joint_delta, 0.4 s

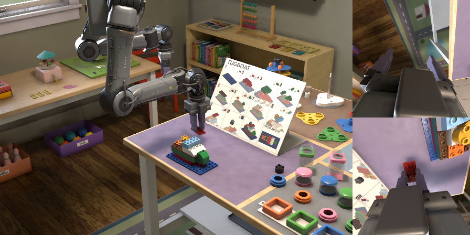R joints -15 12 -32 112 34 -93 70, 294 -140 77, 1 0 -100, -94 -35 -1, 25. L joints -33 -3 9 131 19 -99 -27, 233 315 139, 0 0 -100, 0 -100 0, 94. Torso joints 625. Base. Camera -49 -1819 952, 14 89 -44, 99 -17 -3

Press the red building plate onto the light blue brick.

R475573506596607441684475 L499500500500500500500500 B500500500
